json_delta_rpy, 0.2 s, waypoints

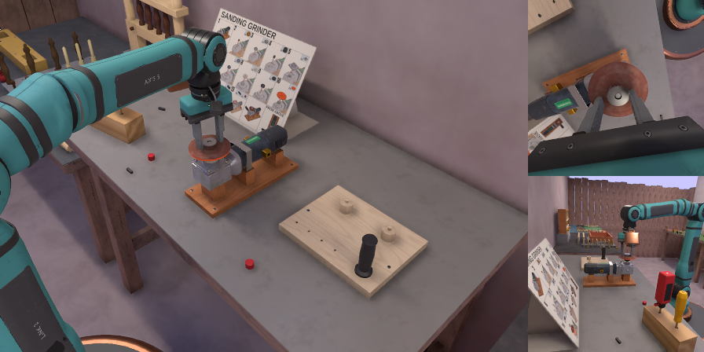R 400 392 175, 0 -1 -100, -92 -39 0, 44. Base. Camera 341 -538 810, 16 76 -63, 98 -20 0

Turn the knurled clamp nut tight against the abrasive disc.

{"arm": {"position": {"x": 7.6, "y": 20.5, "z": 0.9}, "rotation": {"roll": 0.4, "pitch": 0.0, "yaw": -0.2}}, "base": {"forward": 0.0, "left": 0.1, "turn_left": 0.0}}
